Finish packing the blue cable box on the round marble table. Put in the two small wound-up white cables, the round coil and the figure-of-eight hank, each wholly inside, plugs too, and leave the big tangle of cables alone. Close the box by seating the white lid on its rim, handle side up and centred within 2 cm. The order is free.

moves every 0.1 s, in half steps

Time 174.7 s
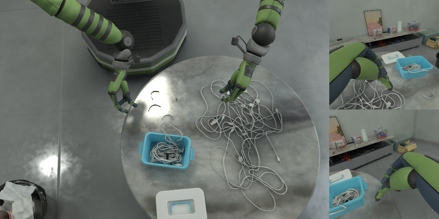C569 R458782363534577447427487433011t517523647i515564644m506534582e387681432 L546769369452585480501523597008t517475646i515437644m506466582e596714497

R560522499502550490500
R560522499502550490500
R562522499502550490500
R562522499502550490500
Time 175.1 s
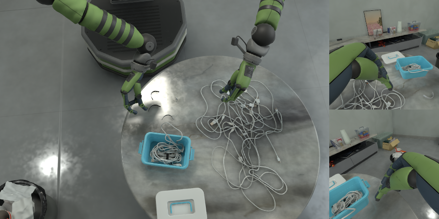C569 R467786362523577440411492456011t517523647i515564644m506534582e401691430 L546769369452585480501523597008t517475646i515437644m506466582e596714497

R562524497502550490500
R562524495502550490500
R564528493502546490500
R564532489502542492500
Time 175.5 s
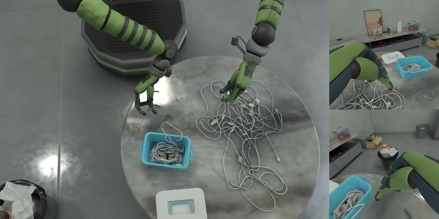C569 R477790361510576436402498481011t517523647i515564644m506534582e418702431 L546769369452585480501523597008t517475646i515437644m506466582e596714497

R560536487502530494500
R552538483500520496500
R544536481
R536532481
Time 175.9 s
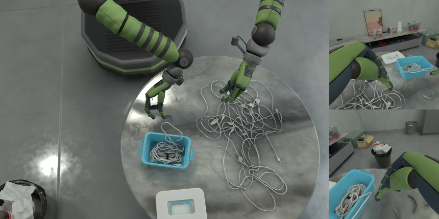C569 R485796358505577436400500492011t517523647i515564644m506534582e432715436 L546769369452585480501523597008t517475646i515437644m506466582e596714497

R524520488
hold
hold
R500500500
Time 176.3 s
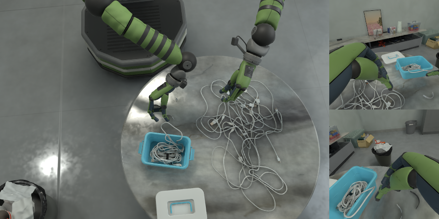C569 R488798357505577436400500492011t517523647i515564644m506534582e436719438 L546769369452585480501523597008t517475646i515437644m506466582e596714497

hold
hold
hold
hold
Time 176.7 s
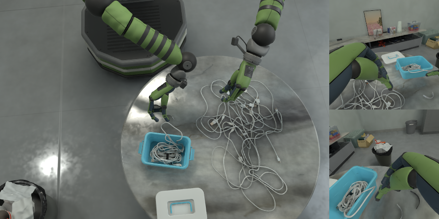C569 R488798357505576436400500492011t517523647i515564644m506534582e436719439 L546769369452585480501523597008t517475646i515437644m506466582e596714497

hold
L496496500
hold
hold
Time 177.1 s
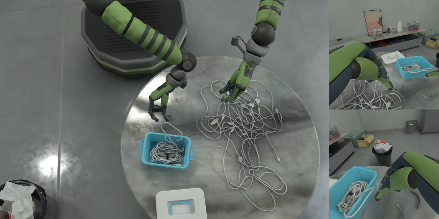C569 R488798357505576436400500492011t517523647i515564644m506534582e436719439 L546769369452585480501523597008t517475646i515437644m506466582e596714497

hold
hold
hold
hold
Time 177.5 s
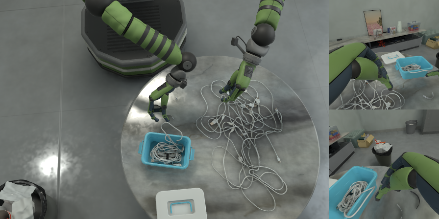C569 R488798357505576436400500492011t517523647i515564644m506534582e436719439 L546769369452585480501523597008t517475646i515437644m506466582e596714497

hold
hold
hold
hold
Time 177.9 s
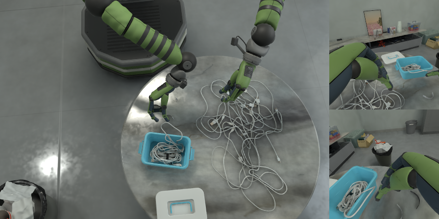C569 R488798357505576436400500492011t517523647i515564644m506534582e436719439 L546769369452585480501523597008t517475646i515437644m506466582e596714497

hold
hold
hold
hold
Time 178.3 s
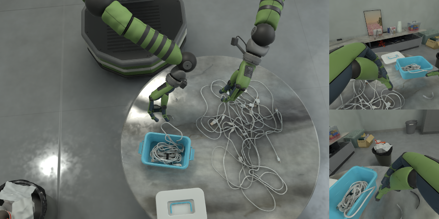C569 R488798357505576436400500492011t517523647i515564644m506534582e436719439 L546769369452585480501523597008t517475646i515437644m506466582e596714497

hold
hold
hold
hold
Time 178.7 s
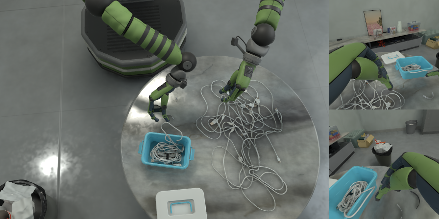C569 R488798357505576436400500492011t517523647i515564644m506534582e436719439 L546769369452585480501523597008t517475646i515437644m506466582e596714497

hold
hold
hold
hold
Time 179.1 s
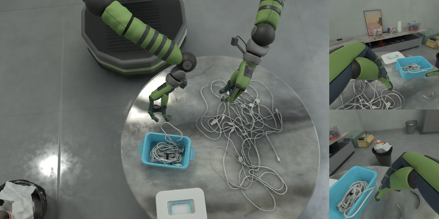C569 R488798357505576436400500492011t517523647i515564644m506534582e436719439 L546769369452585480501523597008t517475646i515437644m506466582e596714497

hold
hold
hold
hold
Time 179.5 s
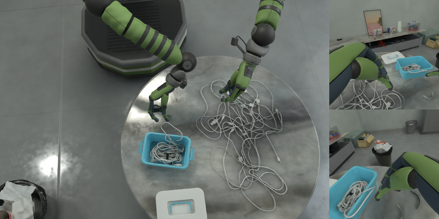C569 R488798357505576436400500492011t517523647i515564644m506534582e436719439 L546769369452585480501523597008t517475646i515437644m506466582e596714497

hold
hold
hold
hold
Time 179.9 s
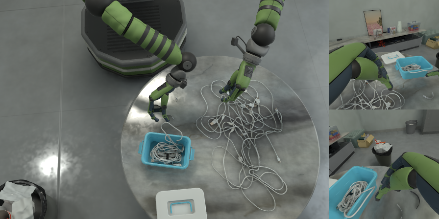C569 R488798357505576436400500492011t517523647i515564644m506534582e436719439 L546769369452585480501523597008t517475646i515437644m506466582e596714497

hold
hold
hold
hold
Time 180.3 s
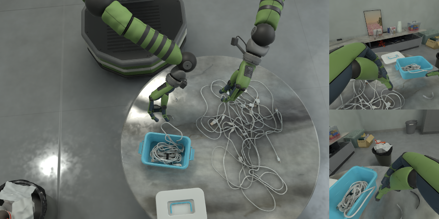C569 R488798357505576436400500492011t517523647i515564644m506534582e436719439 L546769369452585480501523597008t517475646i515437644m506466582e596714497

hold
hold
hold
hold
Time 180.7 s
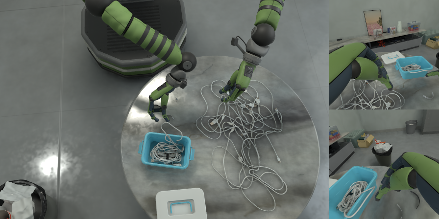C569 R488798357505576436400500492011t517523647i515564644m506534582e436719439 L546769369452585480501523597008t517475646i515437644m506466582e596714497

hold
hold
hold
hold
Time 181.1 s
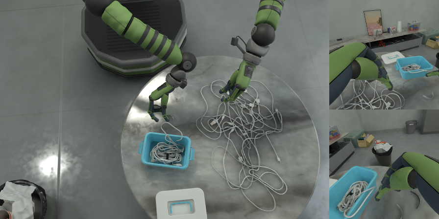C569 R488798357505576436400500492011t517523647i515564644m506534582e436719439 L546769369452585480501523597008t517475646i515437644m506466582e596714497

hold
hold
hold
hold
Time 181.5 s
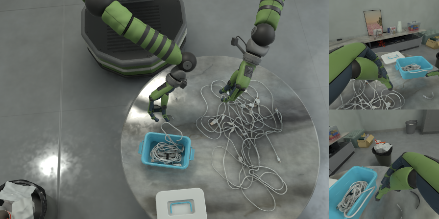C569 R488798357505576436400500492011t517523647i515564644m506534582e436719439 L546769369452585480501523597008t517475646i515437644m506466582e596714497

hold
hold
hold
hold
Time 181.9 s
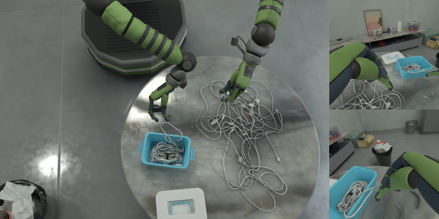C569 R488798357505576436400500492011t517523647i515564644m506534582e436719439 L546769369452585480501523597008t517475646i515437644m506466582e596714497

R496492500500492500500
R494486500500484500500
R490478498500472500500
R488472496500462500500
